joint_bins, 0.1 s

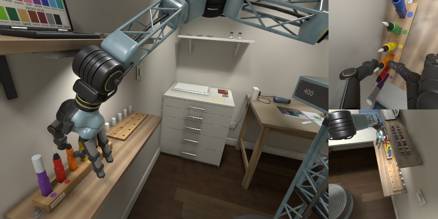R joints 30 73 59 92 78 -53 78, 903 42 114, 43 -13 -89, -88 13 -45, 25, tips 0 -25 176, 30 116 165, 0 23 177, -30 118 162. Torso joints 694. Base. Camera 643 451 443, -3 -91 -41, -100 0 7

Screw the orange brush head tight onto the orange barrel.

127 126 126 128 130 130 102 39 128 131 128 128 130 126 128 127 129 128 130 126 128 128 128 128
